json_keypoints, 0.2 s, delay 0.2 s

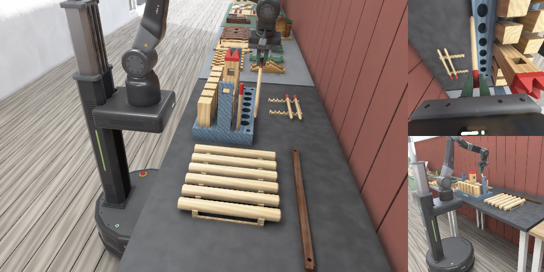R 542 10 1078, 1 33 -94, -100 2 0, 12. Base. Camera 487 -1086 1454, -12 82 -56, 99 15 1
{"arm": {"points": [541.2, -30.4, 1190.9, 558.4, 9.4, 1077.8, 526.0, 9.9, 1077.7]}, "base": [0.0, 0.0, 0.000]}

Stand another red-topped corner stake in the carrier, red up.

{"arm": {"points": [527.0, -153.4, 1204.9, 538.8, -82.9, 1107.9, 518.4, -82.6, 1107.9]}, "base": [-0.2, -0.1, 0.000]}
